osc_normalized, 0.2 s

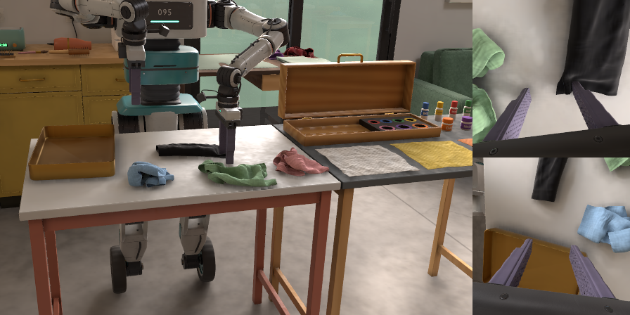R 517 -149 227, -26 0 -97, 97 -2 -26, 65. L 519 137 14, -1 0 -100, -100 -1 1, 72. Base. Camera 2111 -300 618, -90 27 -35, 27 96 3

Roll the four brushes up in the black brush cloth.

[0.000, 0.000, 0.000, 0.000, 0.000, 0.000, -0.01, 0.047, 0.001, -0.001, 0.001, -0.006, 0.001, -0.10, 0.000, 0.000, 0.000]
